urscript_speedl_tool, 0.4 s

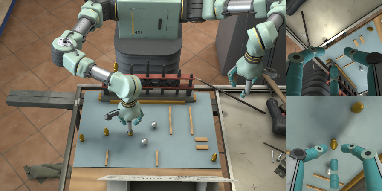R -51 1090 746, 0 100 0, 1 0 100, 32, tips 0 -24 146, 21 12 146, -21 12 146. L 371 913 794, 0 100 0, -8 0 -100, 46, tips 0 31 147, 26 -15 146, -27 -16 146. Base. Camera 1186, 0 77 64, 100 0 0

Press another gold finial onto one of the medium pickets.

speedl(in_tool([0.003, 0.002, 0.063, 0.00, 0.00, 0.00]), a=5) # right
rq_move(198) # right
set_thumb([0.000, 0.000, 0.000]) # right
set_index([0.000, 0.000, 0.000]) # right
set_middle([0.000, 0.000, 0.000]) # right
speedl(in_tool([0.000, 0.000, 0.000, 0.00, 0.00, 0.00]), a=5) # left
rq_move(173) # left
set_thumb([0.000, 0.000, 0.000]) # left
set_index([0.000, 0.000, 0.000]) # left
set_middle([0.000, 0.000, 0.000]) # left
set_base([0.000, 0.000, 0.000])
